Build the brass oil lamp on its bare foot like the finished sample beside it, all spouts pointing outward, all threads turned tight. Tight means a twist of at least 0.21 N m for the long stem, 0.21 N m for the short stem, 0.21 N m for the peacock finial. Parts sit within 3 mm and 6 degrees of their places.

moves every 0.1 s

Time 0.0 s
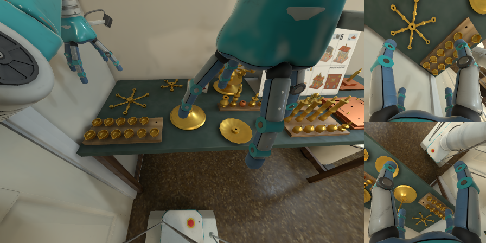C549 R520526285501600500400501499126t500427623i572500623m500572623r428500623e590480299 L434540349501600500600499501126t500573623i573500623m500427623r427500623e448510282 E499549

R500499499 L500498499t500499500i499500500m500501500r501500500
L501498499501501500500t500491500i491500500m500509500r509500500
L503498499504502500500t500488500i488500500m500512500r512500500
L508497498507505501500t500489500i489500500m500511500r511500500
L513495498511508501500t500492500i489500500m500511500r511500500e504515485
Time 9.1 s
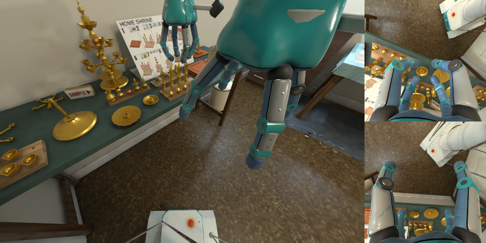C549 R521526285501600499400501499126t500427623i572500623m500572623r428500623e591480299 L500530348500600500535500406036t500525623i525500623m500475623r475500623e448479298 E499549

B536468470
B531467477
B526466485
L499497498500499500500 B521465493
B515463501
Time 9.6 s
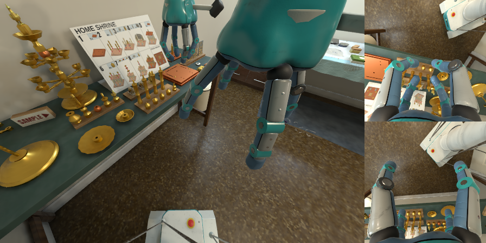C549 R521526285501600499400501499126t500427623i572500623m500572623r428500623e591480298 L500530348500600500535500406036t500525623i525500623m500475623r475500623e448479298 E499549

R500498498 B509462510
hold
L499498497
hold
L501499499
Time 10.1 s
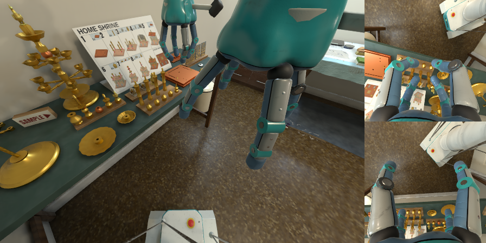C549 R521526285501600499400501499126t500427623i572500623m500572623r428500623e591480299 L500530348500600500536500407036t500525623i525500623m500475623r475500623e447479298 E499549

hold
hold
hold
hold
hold
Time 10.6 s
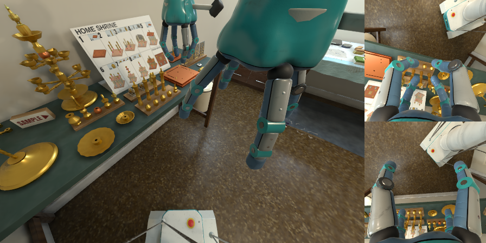C549 R521526285501600499400501499126t500427623i572500623m500572623r428500623e591480299 L500530348500600500536500407036t500525623i525500623m500475623r475500623e447479298 E499549

hold
B500500500 E504499
E521493
E549483
E583472
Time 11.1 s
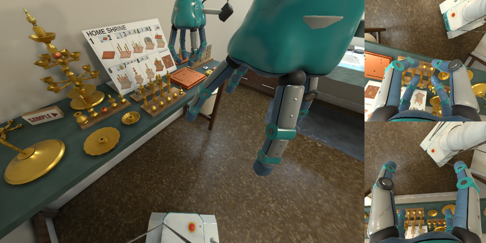C547 R525527283501600499400501507126t500427623i572500623m500572623r428500623e596480291 L509531348500600500528500404036t500525623i525500623m500475623r475500623e453480302 E504547

E612462
E632456
E639453
E633455
E615461
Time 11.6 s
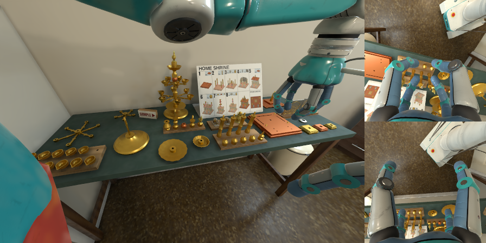C535 R549531257500600499422501563126t500427623i572500623m500572623r428500623e612484224 L573535320500600500469500405036t500525623i525500623m500475623r475500623e500483314 E539535

E585472
E550483
hold
hold
hold
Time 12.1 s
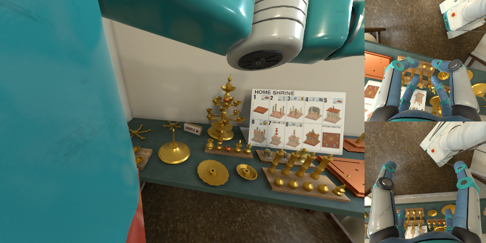C528 R555533237500600499450501587126t500427623i572500623m500572623r428500623e602487183 L601537286500600500436500423036t500525623i525500623m500475623r475500623e531486307 E560528

hold
hold
hold
R502500494500499500500 L494502503
R505502488 L487507508
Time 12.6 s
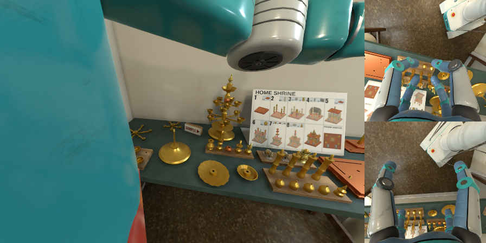C528 R556533236500600499450501586126t500427623i572500623m500572623r428500623e602487182 L600538287500600500436500423036t500525623i525500623m500475623r475500623e530487308 E560528

R509504480500497500500 L478514515
R512506474500495499500 L470519520
R513506473500496499500 L464523524
R511505475500496500500 L461526526
R507504482500497500500 L460527527
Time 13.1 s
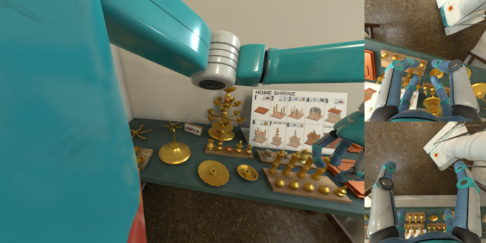C528 R562537223500600499444501583126t500427623i572500623m500572623r428500623e604486165 L584549298500600500436500423036t500525623i525500623m500475623r475500623e516500326 E560528

R504502490 L460527527
R502500496 L461527528e462515528
L461527528
L460526527
L460527527
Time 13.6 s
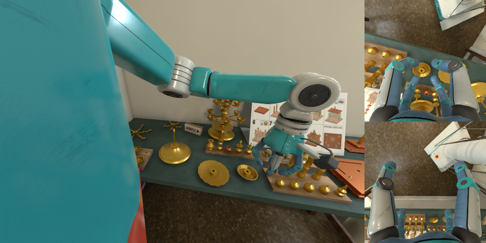C528 R564538220500600499443501582126t500427623i572500623m500572623r428500623e604486162 L562565313500600500436500423036t500525623i525500623m500475623r475500623e494509341 E560528

L460527528
L460526527
L461525526
L463525526
L468522523
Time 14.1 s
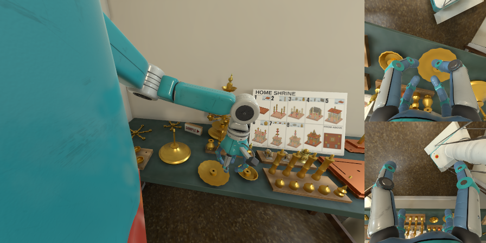C528 R564538221500600499443501582126t500427623i572500623m500572623r428500623e604486162 L541580328500600499436500423036t500525623i525500623m500475623r475500623e472512348 E560528

L474517518
L482511512
L490506507
L495502503501500500500
hold
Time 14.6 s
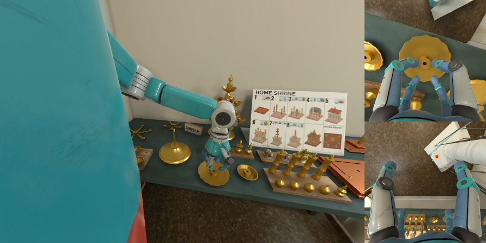C528 R564538221500600499443501582126t500427623i572500623m500572623r428500623e604486162 L532586335500600500436500423036t500525623i525500623m500475623r475500623e464512349 E560528

hold
hold
hold
hold
R499498499
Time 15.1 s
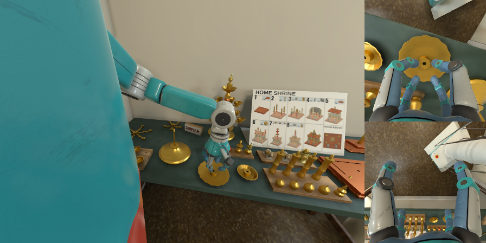C528 R564538221500600499443501582126t500427623i572500623m500572623r428500623e604486162 L532586335500600500436500423036t500525623i525500623m500475623r475500623e464512349 E560528

hold
hold
hold
L500503500
L501509500
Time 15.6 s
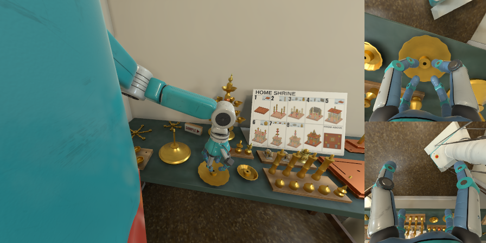C528 R563537220500600499443501582126t500427623i572500623m500572623r428500623e604486162 L532587335500600500436500423036t500525623i525500623m500475623r475500623e464513349 E560528

L500515500
L499518500
L499515500e503504496
L500508500
L500502500
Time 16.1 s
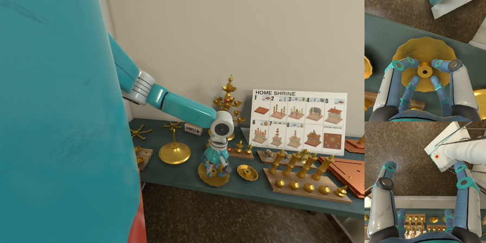C528 R563538220500600499443501582126t500427623i572500623m500572623r428500623e604486162 L533595335500600500436500423036t500525623i525500623m500475623r475500623e466516347 E560528

hold
hold
hold
Lt500495500i495500500m500505500r505500500
hold
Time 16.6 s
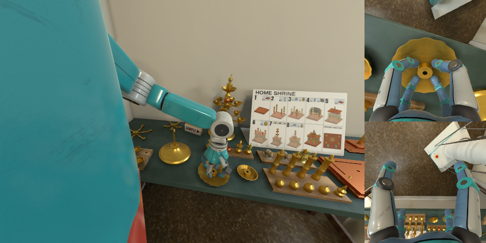C528 R563538220500600499443501582126t500427623i572500623m500572623r428500623e604486162 L533596335500600500436500423036t500525623i525500623m500475623r475500623e465516347 E560528

Lt500495500i495500500m500505500r506500500
Lt500495500i494500500m500506500r506500500
Lt500495500i494500500m500506500r506500500
Lt500495500i499500500m500506500r506500500
Lt500497498i494500497m500505497r505500497
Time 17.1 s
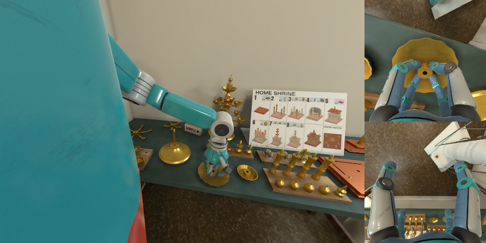C528 R563538220500600499443501582126t500427623i572500623m500572623r428500623e604486162 L533595335500600500436500423023t500518624i519500624m500482624r482500624e465516347 E560528

Lt500492495i487500493m500513493r512500493
Lt500490494i483500491m500515491r515500491
Li485500493m500514493r514500493
L500496499
L500491499t500491496
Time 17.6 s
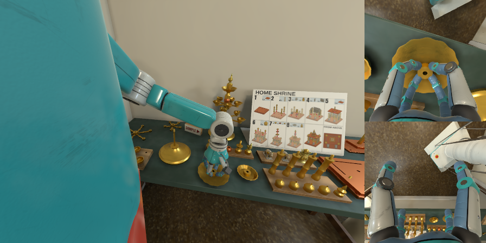C528 R563538220500600499443501582126t500427623i572500623m500572623r428500623e604486162 L532596335500600500436500423021t500518623i518500623m500483623r483500623e465516347 E560528

L499481501t500490496i484500493m500515493r515500493
L497468503t500489495i482500492m500516492r516500492
L492456506500501500500t500487494i481500490m500518490r518500490
L486448511t500487493i480500489m500519489r519500489
L478447516
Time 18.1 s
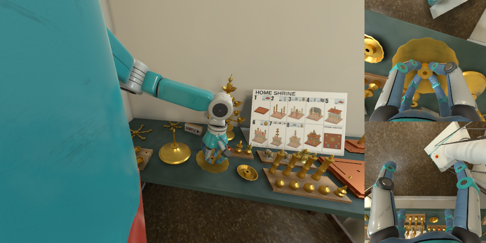C528 R563538220500600499443501582126t500427623i572500623m500572623r428500623e604486162 L529578338500600500435500424021t500517623i518500623m500483623r484500623e460507353 E560528

L471451520500501500500r519500490
L466458525
L462464528499501500500
L459472531e460456505
L456481532500501500500e462457500
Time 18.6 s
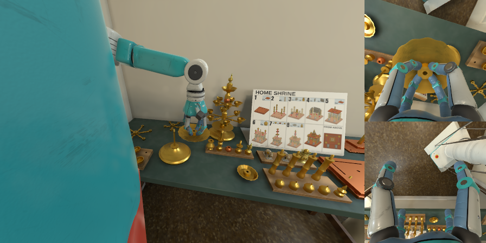C528 R563538220500600499443501582126t500427623i572500623m500572623r428500623e604486162 L510557352500600499434500425021t500517623i518500623m500483623r484500623e440485359 E560528

L459489530e467465496
L465496526e475471495
L474500519501501500500
L483501512
L491501506500500501500
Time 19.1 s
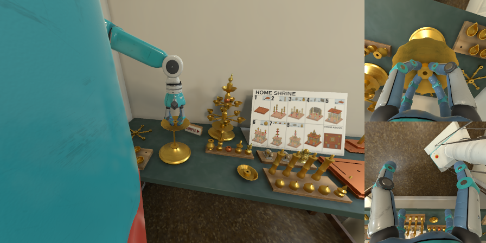C528 R563537220500600499443501582126t500427623i572500623m500572623r428500623e604486162 L494556364501600500433501426021t500517623i518500623m500483623r484500623e427471357 E560528

hold
hold
hold
L499501499500499500500
L498504499499498500500
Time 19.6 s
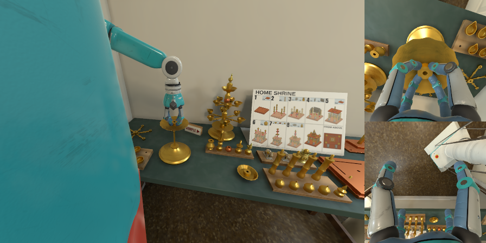C528 R563537220500600499443501582126t500427623i572500623m500572623r428500623e604486162 L493557365500600500434500425021t500517623i518500623m500483623r484500623e427472357 E560528

L498507499498498500500
L499509499499498499500
L499508499
L499506500
L499507500
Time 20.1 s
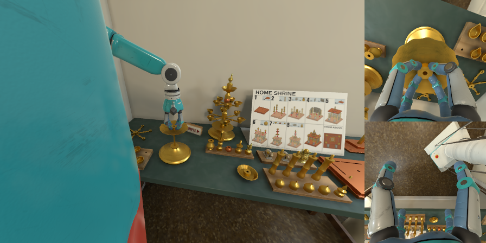C528 R563537220500600499443501582126t500427623i572500623m500572623r428500623e604486162 L492562365501600498436499423021t500517623i518500623m500483623r484500623e428475357 E560528

L499507499
L499505499
L500503500
hold
hold
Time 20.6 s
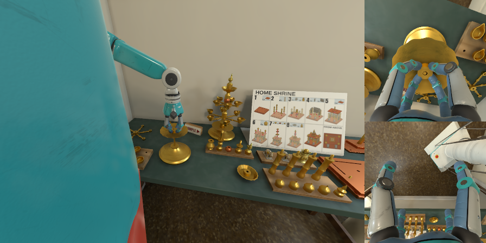C528 R563537220500600499443501582126t500427623i572500623m500572623r428500623e604486162 L492565365501600498436499423021t500517623i517500623m500483623r484500623e428478357 E560528

hold
L499497499500500500500
L499498500
L499501500
L499506500
